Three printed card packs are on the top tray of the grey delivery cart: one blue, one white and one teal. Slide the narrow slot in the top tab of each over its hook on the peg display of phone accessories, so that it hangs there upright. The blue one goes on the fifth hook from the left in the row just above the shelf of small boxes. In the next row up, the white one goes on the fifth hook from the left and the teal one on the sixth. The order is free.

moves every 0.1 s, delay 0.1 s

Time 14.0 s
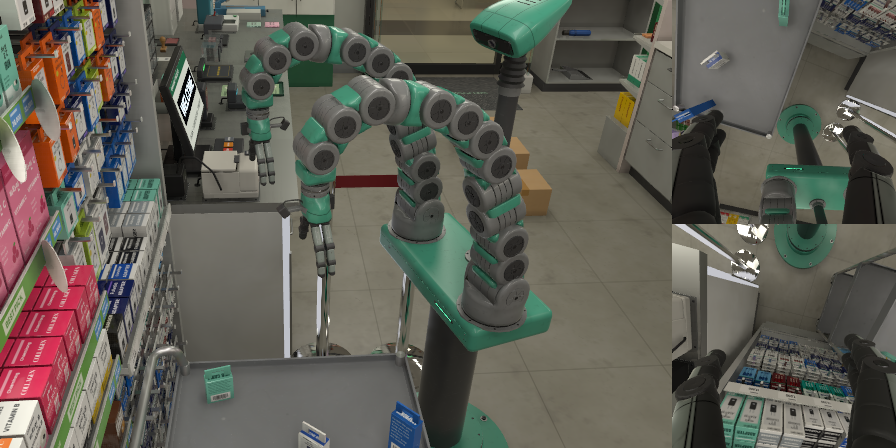C532 R451697645500600500537500407126t500425646i512574647m488574647e509620668 L491697546500600500463500593126t500575645i512426647m488426647e548620570

hold
Rt500506500i500494500m500494500 L504500495500499500500
Rt500512500i500489500m500489500 L509500486500496500500
Ri500489500m500489500 L517500475500493500500
Rt500510499i500490499m500490499 L524499466500491500500
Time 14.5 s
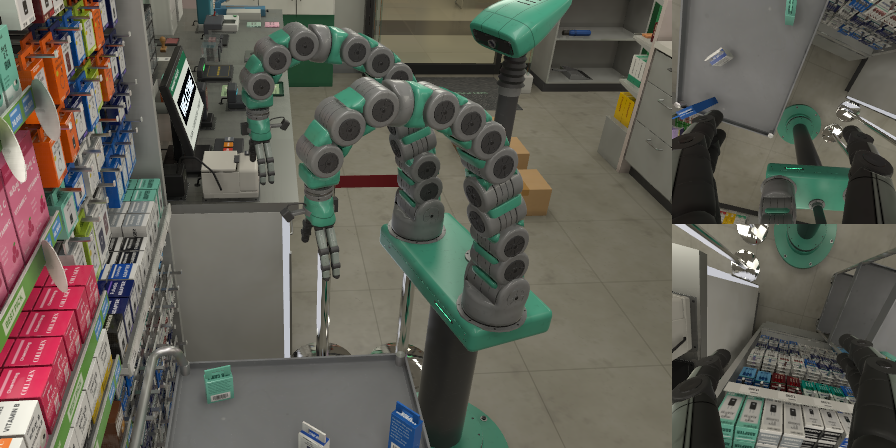C532 R451697645500600500537500407115t500433646i512566647m488566647e509620668 L494697542500600500459500591126t500575645i512426647m488426647e549620569

Rt500507500i500489500m500489500 L530499461500489500500
Rt500506500i500489500m500489500 L534500460500488500500
Rt500505500i500488500m500488500 L526500471499491500500
Rt500506500i500489500m500489500e498500505 L511500487
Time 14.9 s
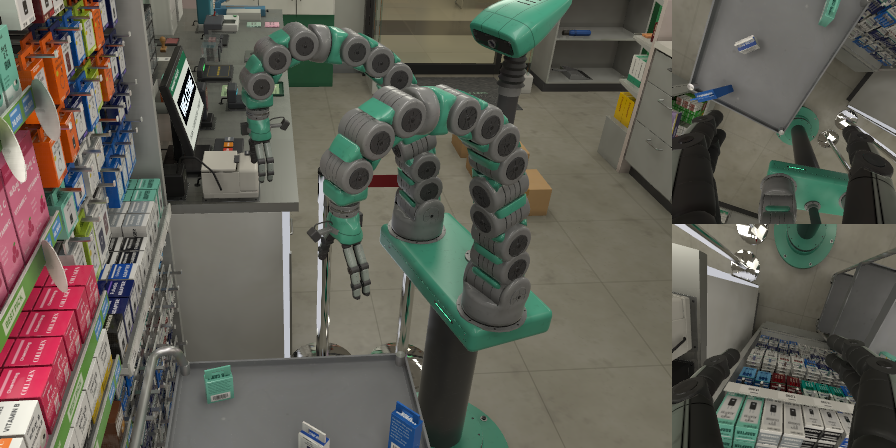C532 R451697645500600500537500407094t500442646i512553647m488553647e509620668 L507697525499600501445499583126t500575645i512426647m488426647e558619560

Rt500507500i500496500m500496500e497501509 L502501498500499499500
Rt500508500i500495500m500495500
Rt500509500e497502507
Rt500499500e496503509
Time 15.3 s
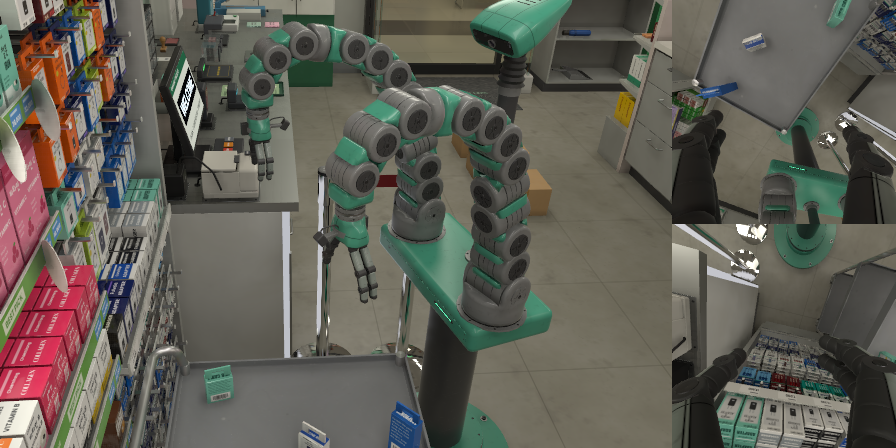C532 R451697645500600500537500407078t500450646i512545647m488545647e508621671 L508697524500600500443500582126t500575645i512426647m488426647e560619559

Rt500507500i500491499m500491499
Rt500501500i500499500m500499500e497503507 L500500500
Rt500504500
Re496504507
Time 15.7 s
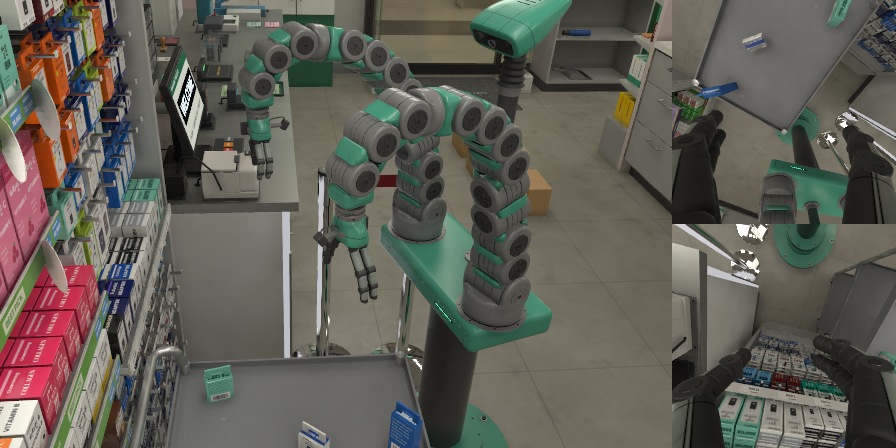C532 R451697645500600500537500407068t500455646i512540646m488540646e507622674 L508697524500600500443500582126t500575645i512426647m488426647e560619559

Re496505508
Re496505507
Re497505505
Re497505505
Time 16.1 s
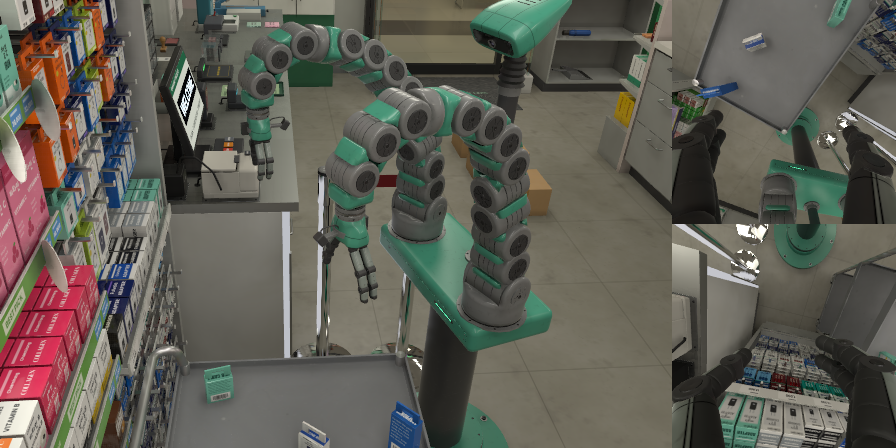C532 R451697645500600500537500407070t500455646i512542647m488542647e505624677 L508697524500600500443500582126t500575645i512426647m488426647e560619559

Re497506504
hold
Re497506504
hold
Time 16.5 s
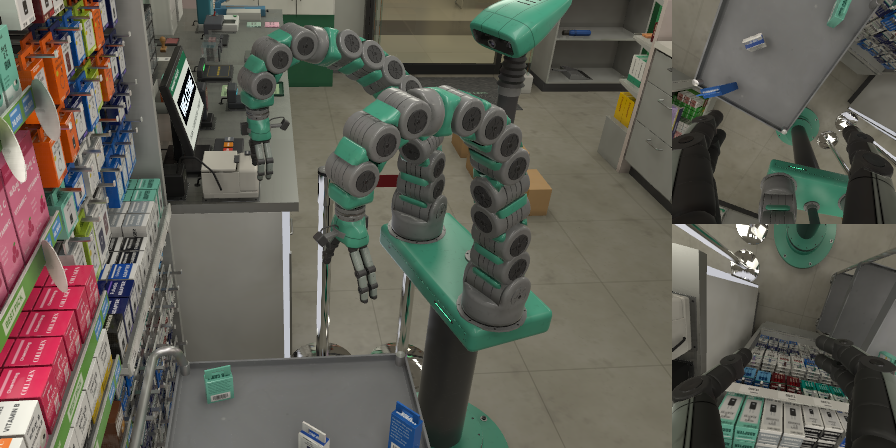C532 R451697645500600500537500407070t500455646i512542647m488542647e504626679 L508697524500600500443500582126t500575645i512426647m488426647e560619559

Re497507504
hold
Re497507503
hold
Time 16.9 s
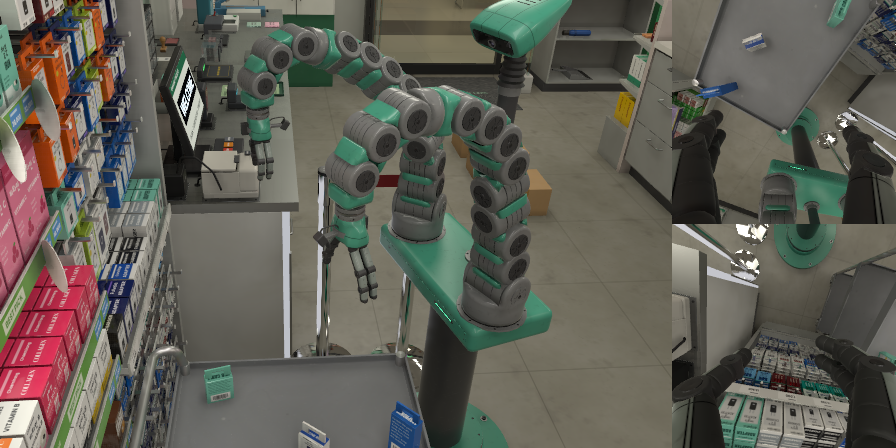C532 R451697645500600500537500407070t500455646i512542647m488542647e502628681 L508697524500600500443500582126t500575645i512426647m488426647e560619559

R500500499e497507502
Re497507502
hold
Re497506502
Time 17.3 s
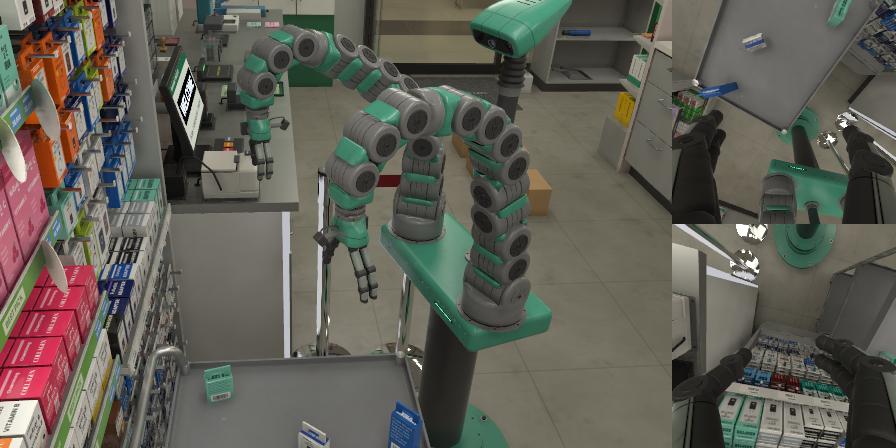C532 R451697645500600499537499407070t500455646i512542647m488542647e501631682 L508697524500600500443500582126t500575645i512426647m488426647e560619559

R502501497 L506500494500498500500
R507503487 L521500480500493500500
R513504476500500501500 L535500469500489500500
R520507465500499502500 L541500466500488500500
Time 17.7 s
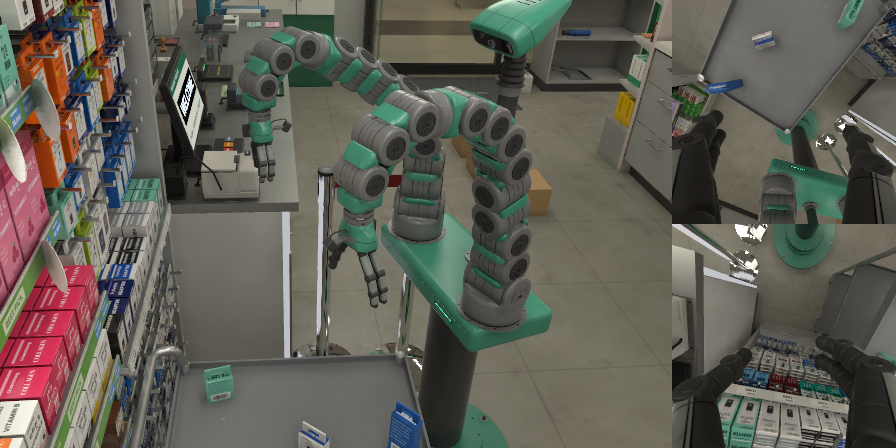C532 R453697641500600500537500407070t500455646i512542647m488542647e501633682 L515697518500600500438500578126t500575645i512426647m488426647e562619557

R525509457499498503500 L543500468499487500500
R527509454498498504500 L545499471499487500500
R528510452497497505500 L546499473500487500500
R529509452496496507500 L547499476500487499500
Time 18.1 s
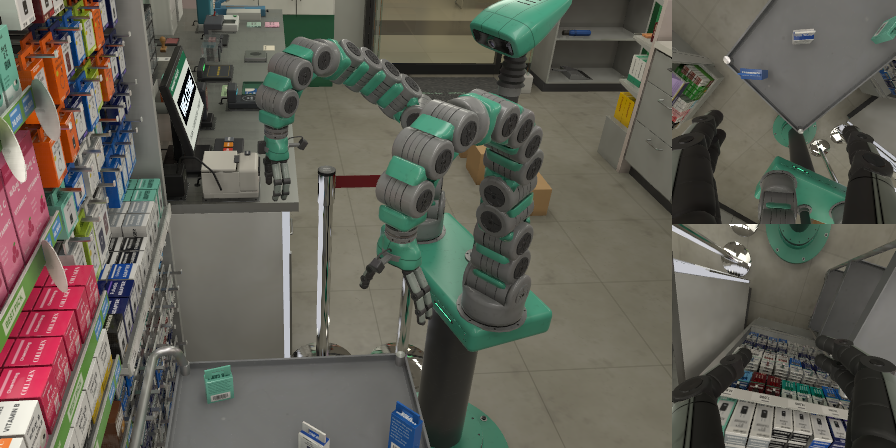C532 R464701622494600499540501408070t500455646i512542647m488542647e504632675 L534697504499600500424499565126t500575645i512426647m488426647e575618550

R529509451495495508500 L549500478500487499500
R529510452494495508500 L549500481500487499500
R529510451494495509500 L550501482500487499500
R529509451494494509500e520499478 L550500483500487499500
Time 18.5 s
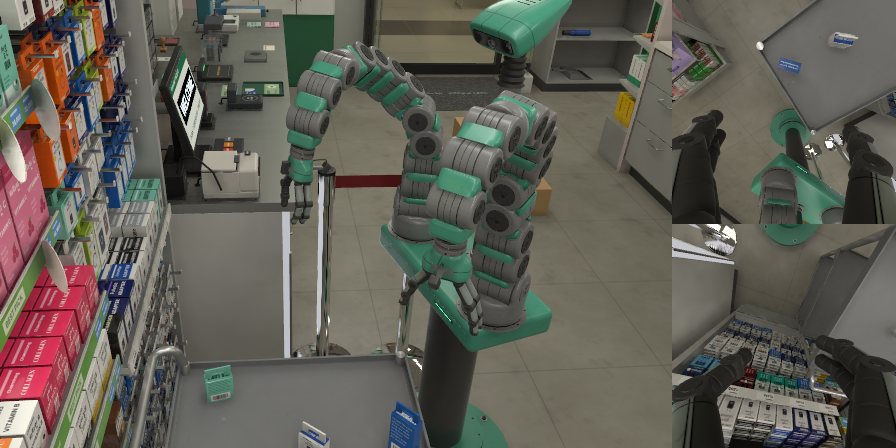C532 R476705601482598492546501411070t500455646i512542647m488542647e512631666 L555697495500600500412499548126t500575645i512426647m488426647e589617547

R528510451493494509500e520500477 L550499484499486499500
R529510451493494509500e523500474 L550499484499486500500
R529510452493494509500 L551500484500486500500
R528509451493495509500 L552500486500486499500
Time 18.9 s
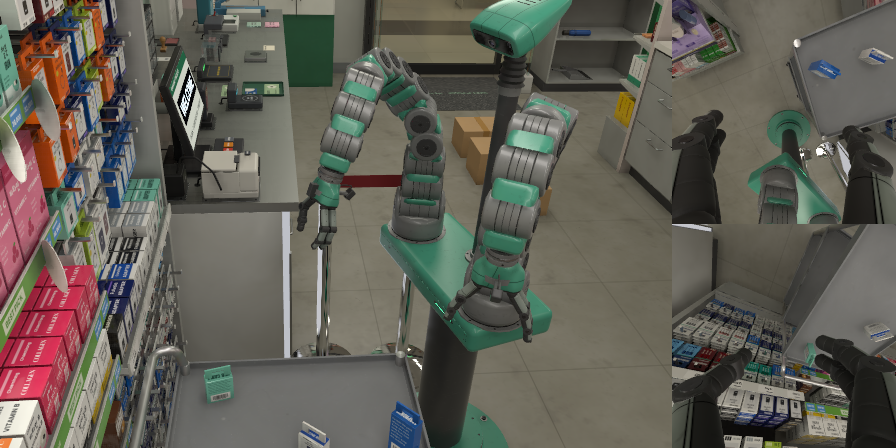C532 R489710579470594482553501415070t500455646i512542647m488542647e522630654 L578697488499600500404499528126t500575645i512426647m488426647e602617545

R528510452493495508500 L549500489500487499500
R528510452493494508500 L544499493500488500500
R528510451492494509500 L536499496500490500500e523502500
R528510451492494509500 L527500497500493499500
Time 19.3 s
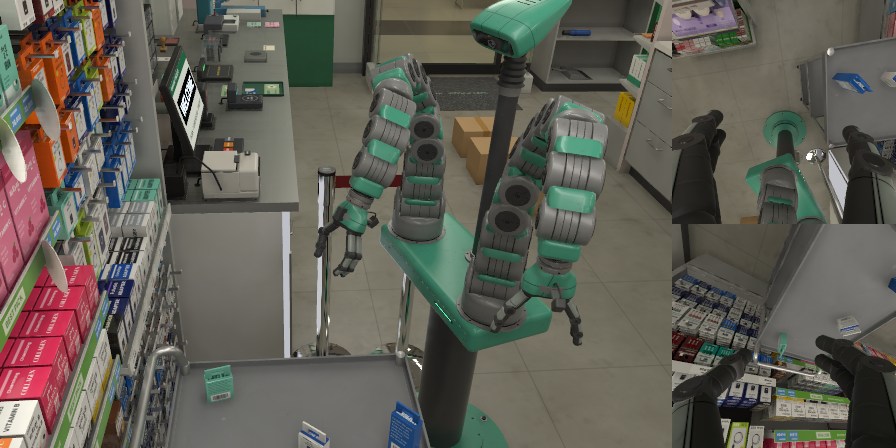C532 R501714558460587472559501420070t500455646i512542647m488542647e536630638 L598697484499600500400499509126t500575645i512426647m488426647e614618544

R528509451492494508500 L517501498500496499500
R528510451492494508500e533512467 L508500499
R528510451492494508500 L502500500
R529510451492494508500
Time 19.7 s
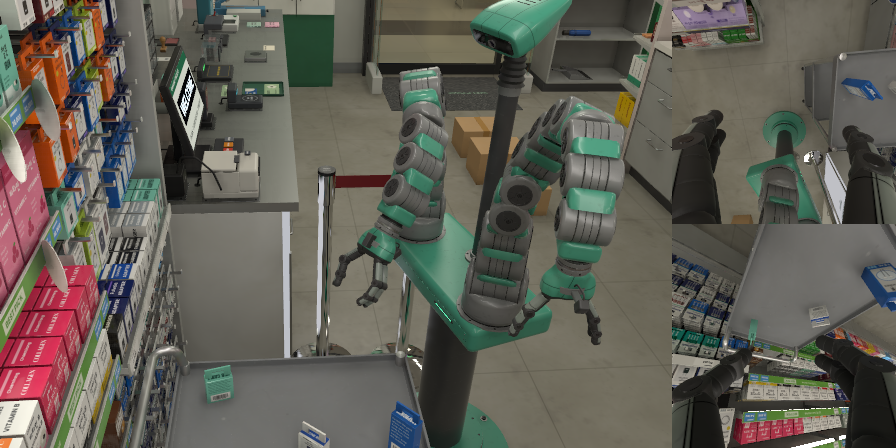C532 R514718536452578459565501424070t500455646i512542647m488542647e552635623 L605697483500600500400500504126t500575645i512426647m488426647e619618544

R528511451492494508500
R528509451492494507500
R528510451492494506500
R528511450493495505500
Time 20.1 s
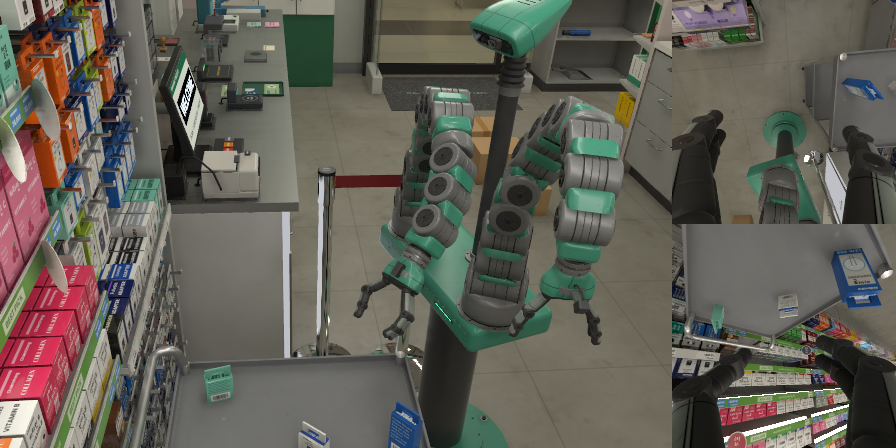C532 R526722515447567448571501429070t500455646i512542647m488542647e568643608 L605697483500600500400500504126t500575645i512426647m488426647e619618544

R527514452495496504500
R526518453496497503500
R524520457497498502500
R520523465
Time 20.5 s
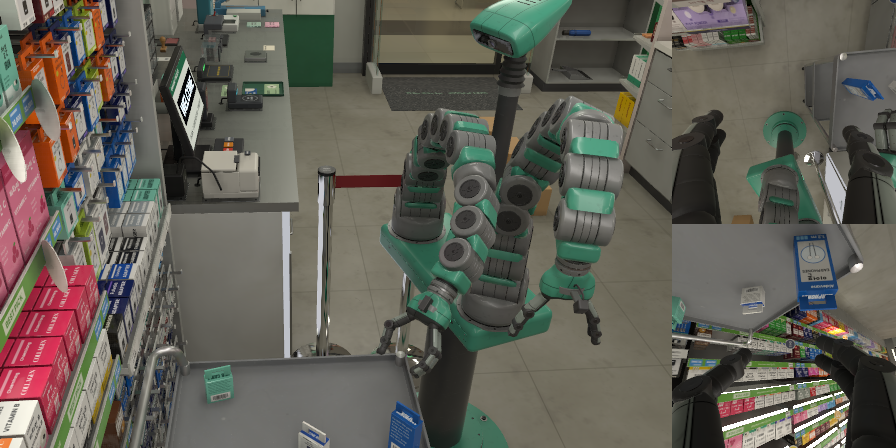C532 R538730494446562442574501433070t500455646i512542647m488542647e579656593 L604697483500600500400500504126t500575645i512426647m488426647e619618544

R515523474
R509519482
R505515490
R502510496e498506495
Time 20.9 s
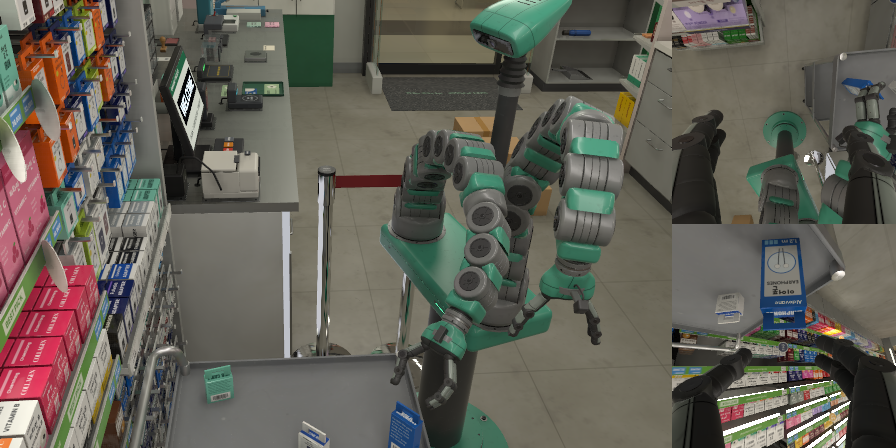C532 R543738484447561441574500433070t500455646i512542647m488542647e583667582 L604697483500600500400500504126t500575645i512426647m488426647e619618544

Re497500498
hold
hold
hold
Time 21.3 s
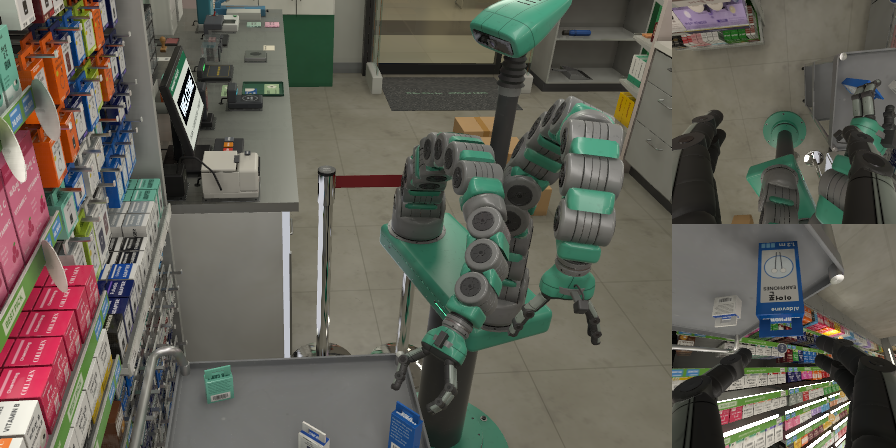C532 R544740484447561441575500433070t500455646i512542647m488542647e583669581 L604697483500600500400500504126t500575645i512426647m488426647e619618544

R499507500
R498515500499501500500
R498520500
R498521500e498512494
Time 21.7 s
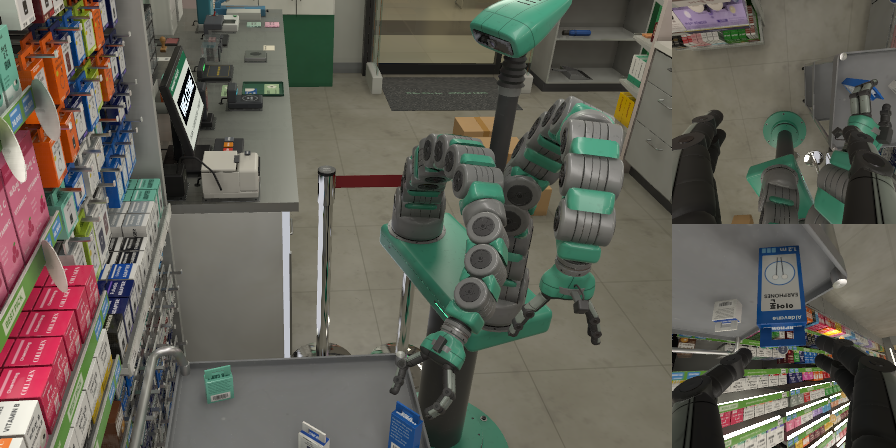C532 R543744484446560441574500433070t500455646i512542647m488542647e583671580 L605697483500600500400500504126t500575645i512426647m488426647e619618544

R498521499e497512493
R498520498e498512493
R498516497e498511494
R498513498
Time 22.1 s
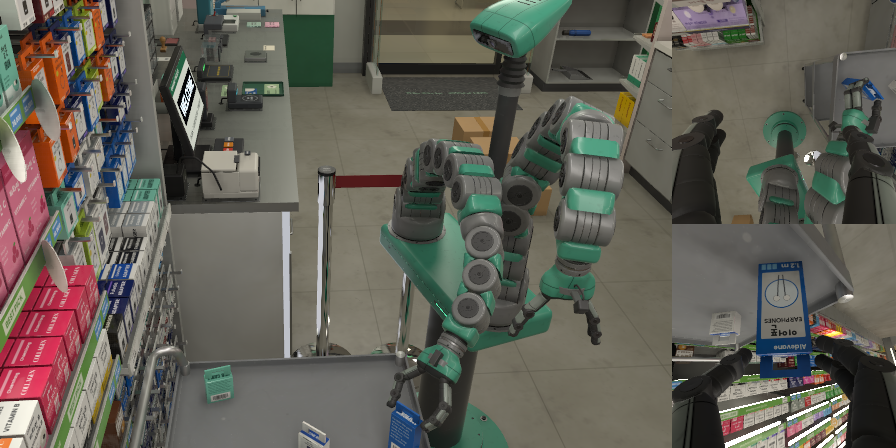C532 R542753483446560441574500433070t500455646i512542647m488542647e582676578 L604697483500600500400500504126t500575645i512426647m488426647e619618544

R499508499
R499503500
hold
R500500500
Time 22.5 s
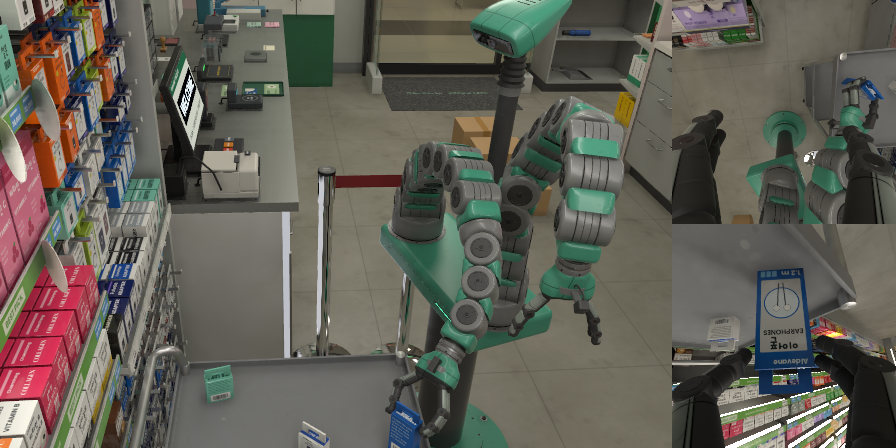C532 R542756483446560441574500433070t500455646i512542647m488542647e582679577 L605697483500600500400500504126t500575645i512426647m488426647e619618544

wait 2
Rt500502500i500497500m500497500
Rt500504500i500495500m500495500
Rt500504500
Rt500504500i500495500m500495500
Rt500505500i500495500m500495500
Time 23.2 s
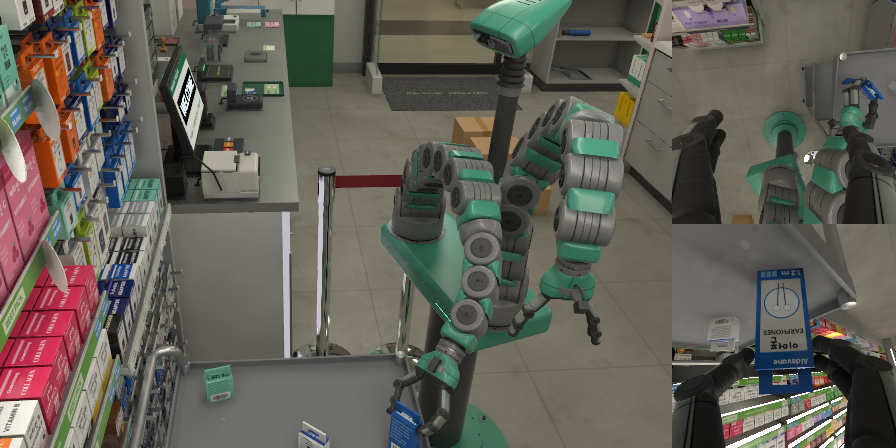C532 R542756483446560441574500433062t500459646i512538647m488538647e582679577 L604697483500600500400500504126t500575645i512426647m488426647e619618544

Rt500505500i500495500m500495500
Rt500505500i500495500m500495500
Rt500502499i500498499m500498499
Rt500506499i500496499m500496499
Rt500509498i500494499m500494499
Rt500510498
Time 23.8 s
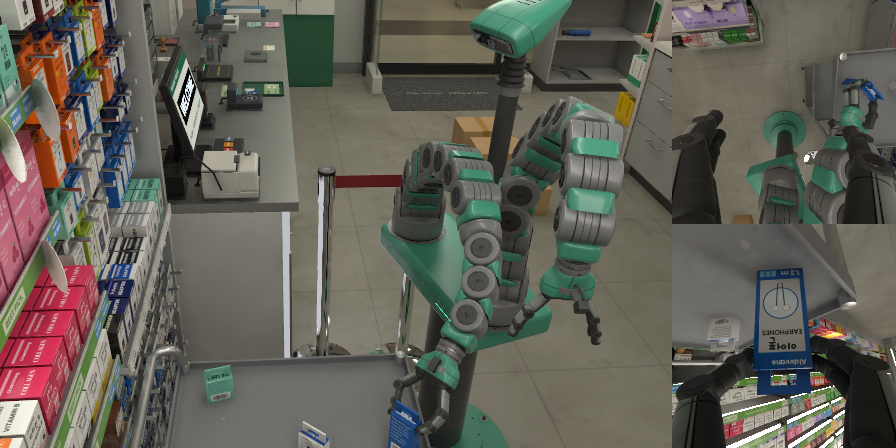C532 R542756483446560441574500433056t500462646i512535646m488535646e582679577 L604697483500600500400500504126t500575645i512426647m488426647e619618544

Ri500493499m500493499
Rt500509499i500492499m500492499
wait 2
R500490500
R499479501
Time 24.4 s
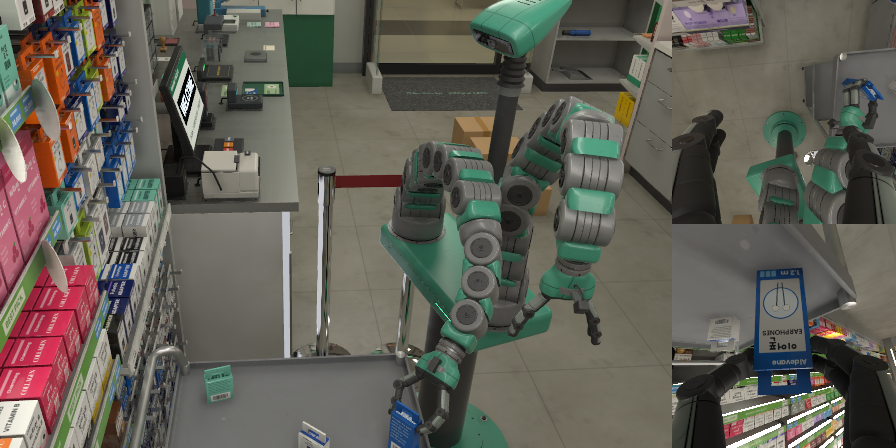C532 R542756483446560441574500433055t500462645i512535646m488535647e582679577 L604697483500600500400500504126t500575645i512426647m488426647e619618544

R494467505
R487459510
R478459518500501500500
R468464525500502500500
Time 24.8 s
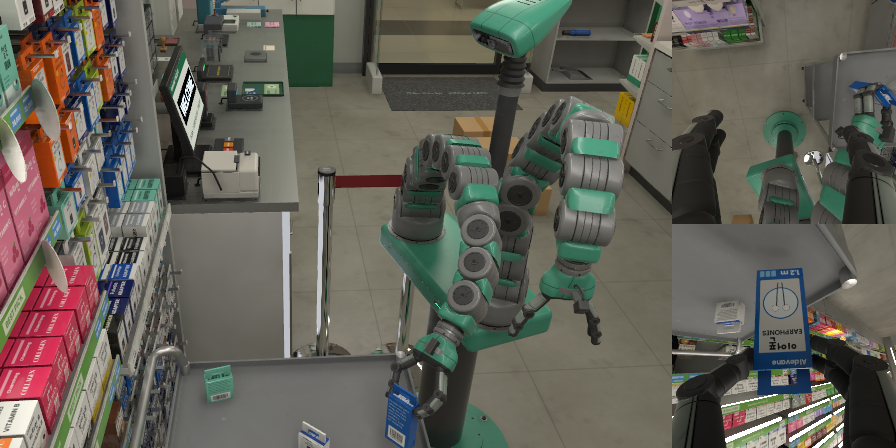C532 R539743485446560441574500433055t500462645i512535646m488535647e580669581 L604697483500600500400500504126t500575645i512426647m488426647e619618544

R461474531500503500500
R459478533500505500500
R458481533501506500500
R458481534501507500500e475480521
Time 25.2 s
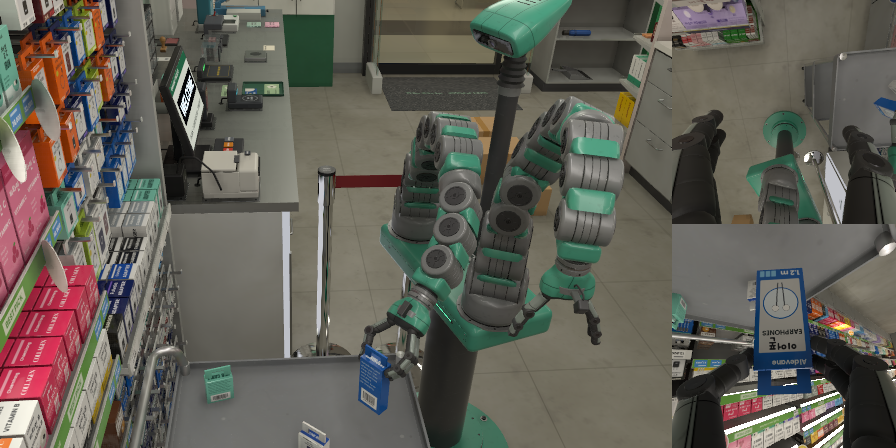C532 R523730498444560443571499430055t500462645i512535646m488535647e571657592 L605697483500600500400500504126t500575645i512426647m488426647e619618544

R458481533500508500500e476482521
R458481533500509500500e478484519
R458480533500509501500e479484519
R458481534501509500500
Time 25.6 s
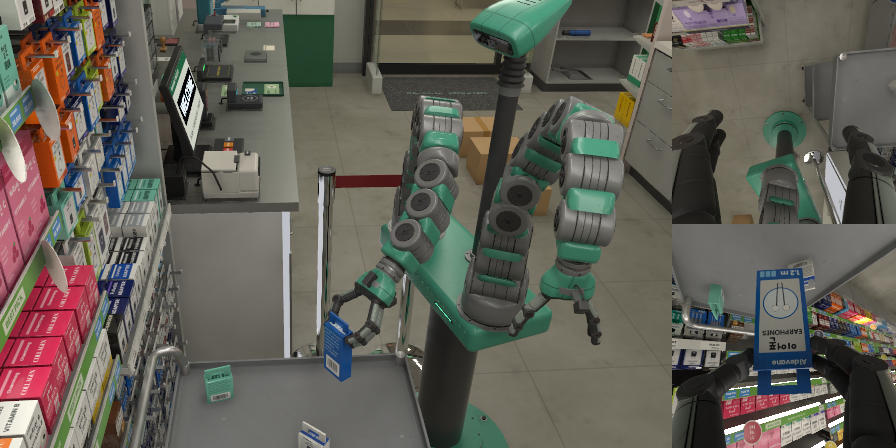C532 R504721513438560449563499422055t500462645i512535646m488535647e560648602 L604697483500600500400500504126t500575645i512426647m488426647e619618544

R458482534501509500500
R459480533500509500500
R458480533500510500500
R458481533500510500500
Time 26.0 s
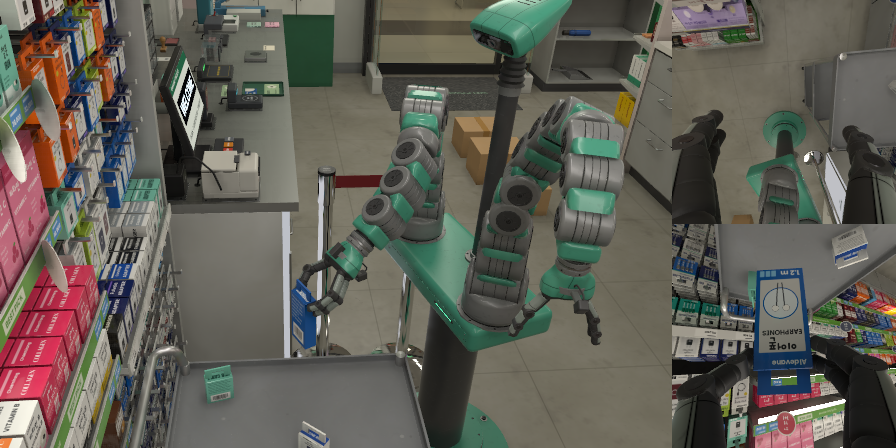C532 R486713528432560458552499415055t500462645i512535646m488535647e550642611 L604697483500600500400500504126t500575645i512426647m488426647e619618544

R459481533501509501500
R458481533501509501500
R458481533500509500500
R458481533500509500500
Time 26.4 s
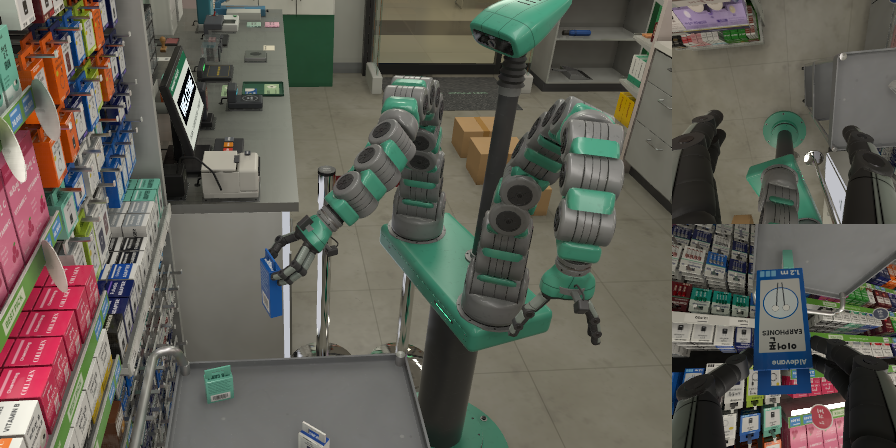C532 R467704543427560468540500408055t500462645i512535646m488535647e541637619 L605697483500600500400500504126t500575645i512426647m488426647e619618544

R458480533500509501500e476494518
R458479533500509501500
R458479533500509501500
R458480533500509501500
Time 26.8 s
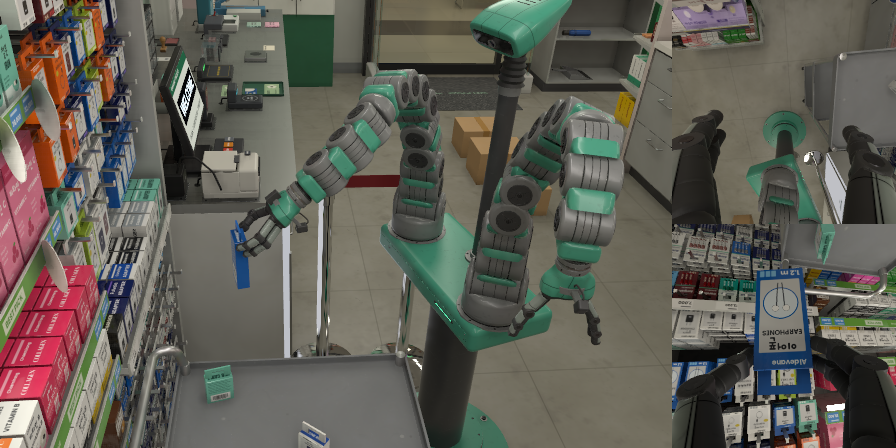C532 R448696557423560477528499404055t500462645i512535646m488535647e530635627 L605697483500600500400500504126t500575645i512426647m488426647e619618544

R459481533500508501500
R458480533500507501500
R457479532500506501500
R457481532500504500500
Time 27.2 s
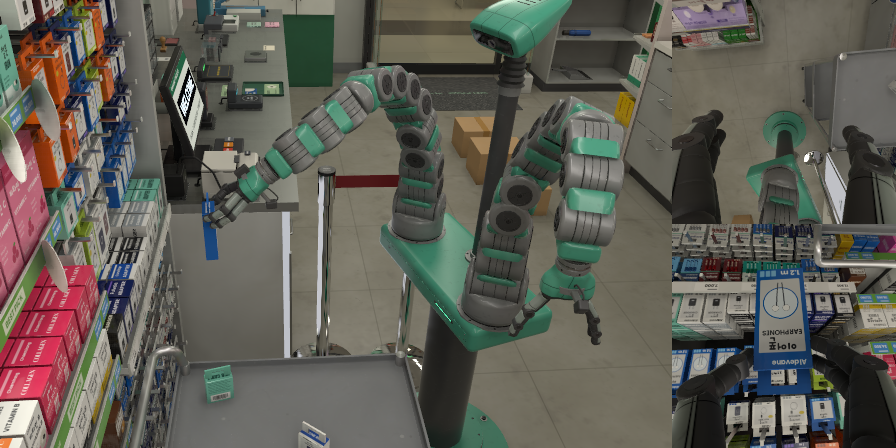C532 R429687572421560487516499401055t500462645i512535646m488535647e520633633 L605697483500600500400500504126t500575645i512426647m488426647e619618544

R455483530500503500500
R453485526
R453489519
R456493512
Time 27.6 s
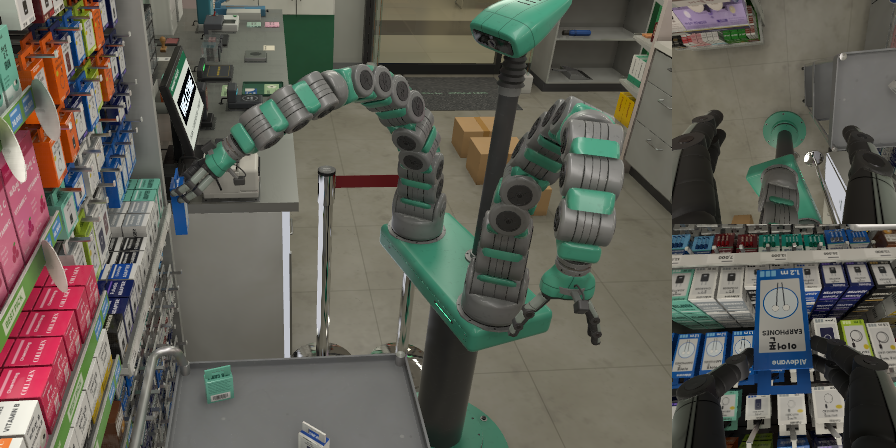C532 R409679585421561490512499401055t500462645i512535646m488535647e508634638 L604697483500600500400500504126t500575645i512426647m488426647e619618544

R463495505
R471498500
R482500498
R491501497
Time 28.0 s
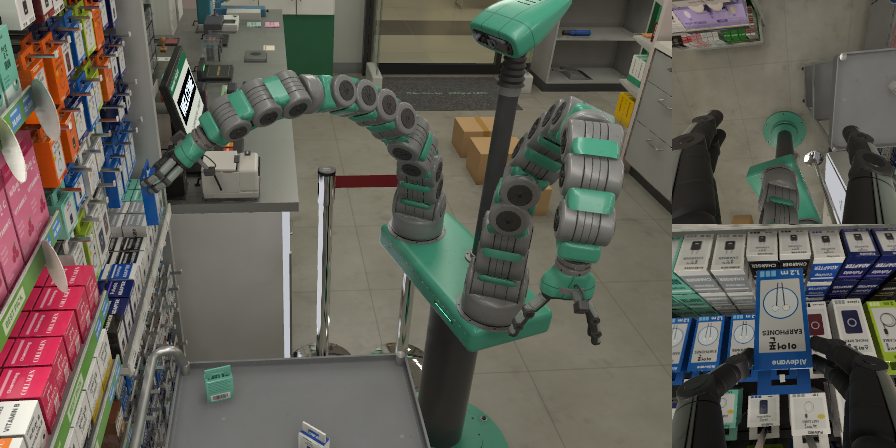C532 R393677589421561490512499401055t500462645i512534646m488535647e498640634 L604697483500600500400500504126t500575645i512426647m488426647e619618544

R496501497e499507494
R498500499500501501500
hold
hold
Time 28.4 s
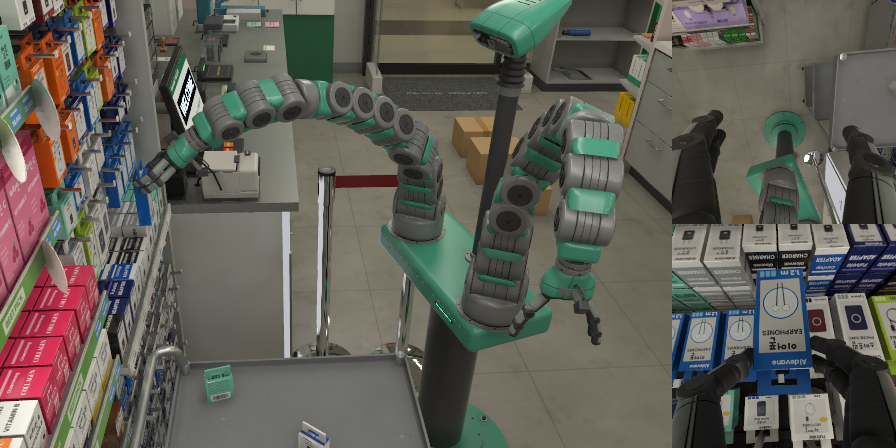C532 R390677588421560491511499401055t500462645i512535646m488535647e497643631 L604697483500600500400500504126t500575645i512426647m488426647e619618544

hold
hold
R496498501
R492497503
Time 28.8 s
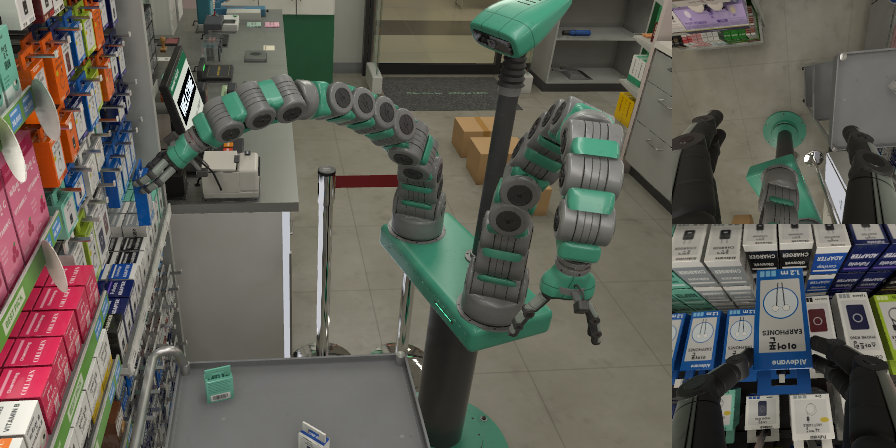C532 R390677588420560491511500401055t500462645i512535646m488535647e497643631 L605697483500600500400500504126t500575645i512426647m488426647e619618544

R489498503
R487499502
R485499500
R485501498
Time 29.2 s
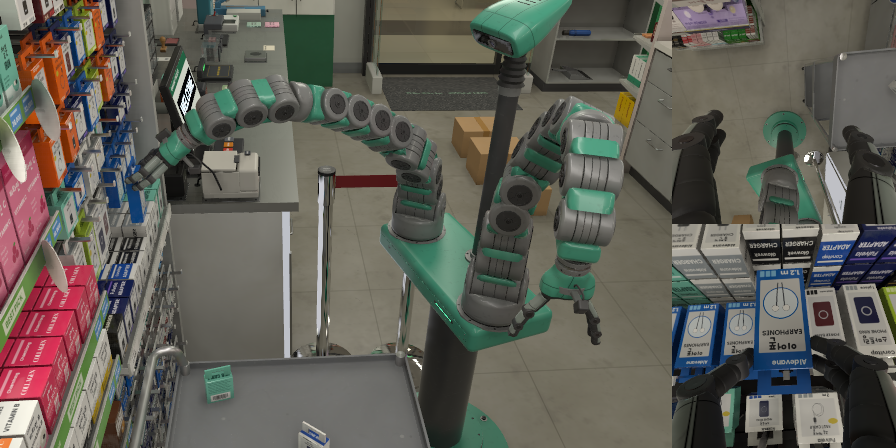C532 R385676590421560491511499401055t500462645i512534646m488535647e494646629 L604697483500600500400500504126t500575645i512426647m488426647e619618544

R485499499
R487501499
R491501498
R493502499
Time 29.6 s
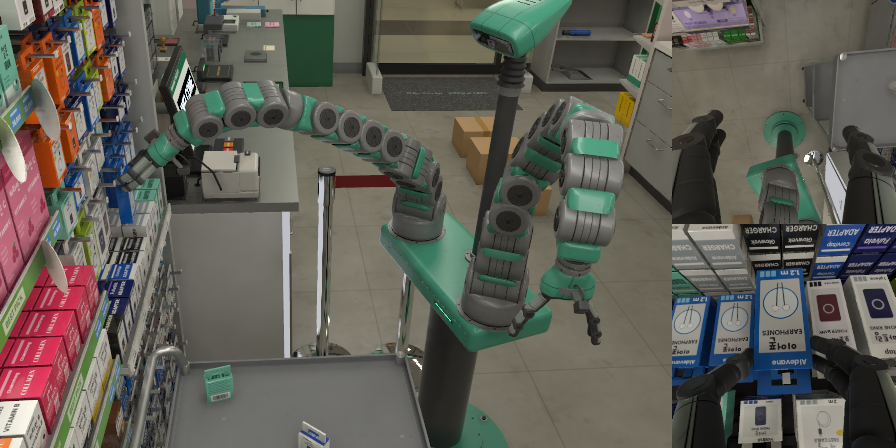C532 R379676589421560491511500401055t500462645i512535646m488535647e489652623 L605697483500600500400500504126t500575645i512426647m488426647e619618544

R495505499
R496505500
R496504499
R496503500
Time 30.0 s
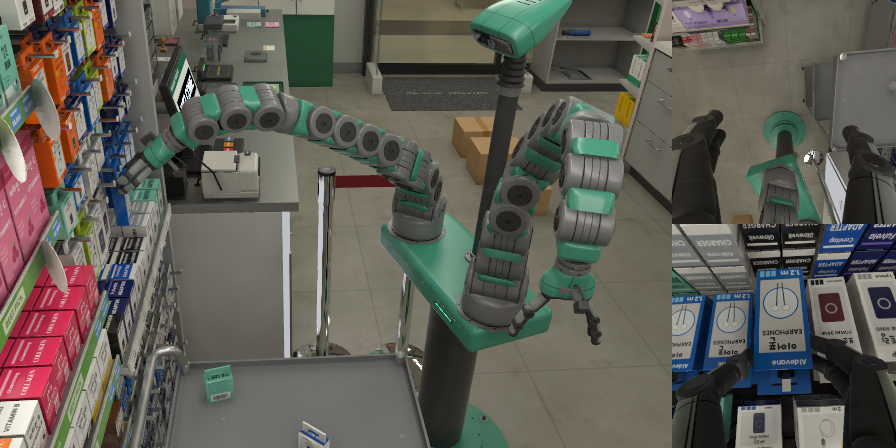C532 R377678589420560491511500401055t500462645i512535646m488535647e487654622 L604697483500600500400500504126t500575645i512426647m488426647e619618544

R498501500
R499500500
hold
hold
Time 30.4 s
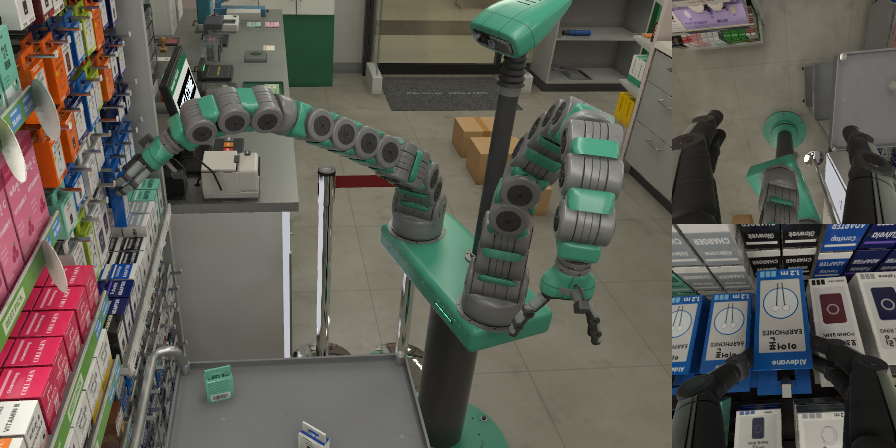C532 R376679588420560491511500401055t500462645i512534646m488535646e486655622 L604697483500600500400500504126t500575645i512426647m488426647e619618544

Rt500507499i500495499m500495499
Rt500502500i500498500m500498500
Rt500499500i500501500m500501500
Rt500499500i500501500m500501500
Rt500498500i500502500m500502500
Rt500498500i500503500m500503500
Rt500498500
Ri500503500m500503500
Rt500501500
Rt500501500m500501500
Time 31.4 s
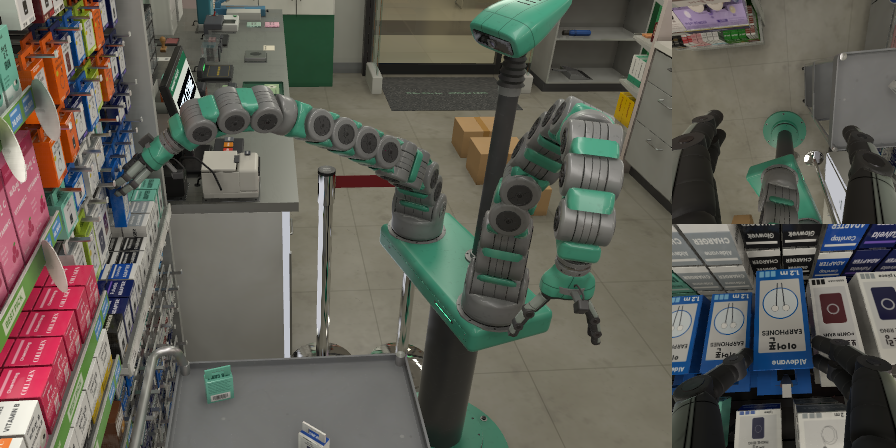C532 R376679589420560491511500401063t500459646i512539647m488539647e486655622 L604697483500600500400500504126t500575645i512426647m488426647e619618544

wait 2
R508500501
R518500502e518487510
R526502501
R530501501
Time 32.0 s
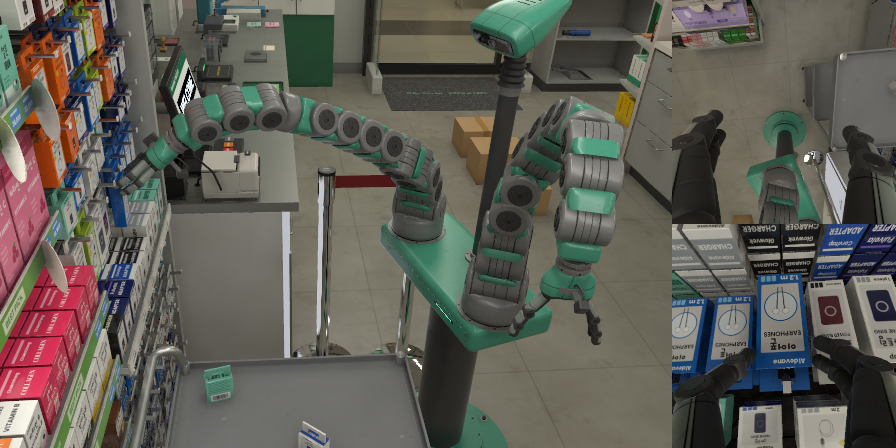C532 R379679589420560491511500401063t500459646i512539647m488539647e490652624 L605697483500600500400500504126t500575645i512426647m488426647e619618544

R533505499501498499500
R536510494501494498500
R538516489500490496500
R534525483501483495500
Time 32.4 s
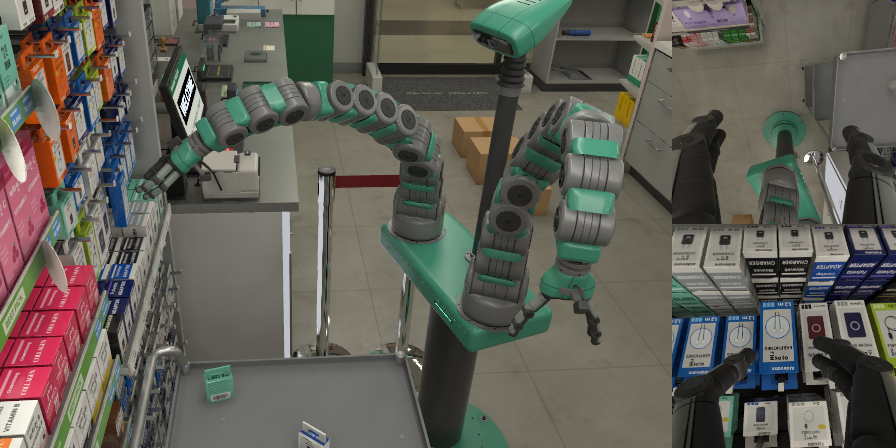C532 R394681588421560488515500401063t500460646i512539647m488539647e498643635 L605697483500600500400500504126t500575645i512426647m488426647e619618544

R528533476502475493500
R521536473502470493500
R517536471502468495500
R515536472502468496500
